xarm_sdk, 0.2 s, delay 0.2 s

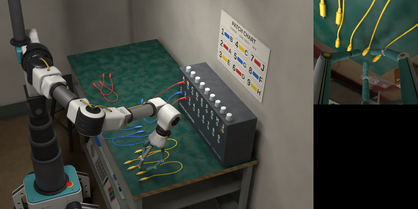R 386 -501 40, -40 4 -91, 4 -100 -6, 28, tips 0 -21 200, 18 10 199, -18 10 199. Base. Camera -79 -1931 1489, 28 76 -59, 94 -35 0
arm.set_servo_cartesian([385.5, -500.9, 39.7, -176.0, 23.6, 3.9])
arm.set_gripper_position(138)
arm.move_thumb(0.0, -20.8, 199.7)
arm.move_index(17.7, 10.2, 199.2)
arm.move_middle(-17.8, 10.4, 199.3)
base.move(0.0, 0.0, 0.0)

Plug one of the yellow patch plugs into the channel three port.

arm.set_servo_cartesian([380.7, -503.5, 8.1, -175.8, 24.0, 3.6])
arm.set_gripper_position(140)
arm.move_thumb(0.0, -21.2, 199.3)
arm.move_index(17.6, 10.2, 199.3)
arm.move_middle(-18.1, 10.1, 199.2)
base.move(0.1, 0.0, 0.0)
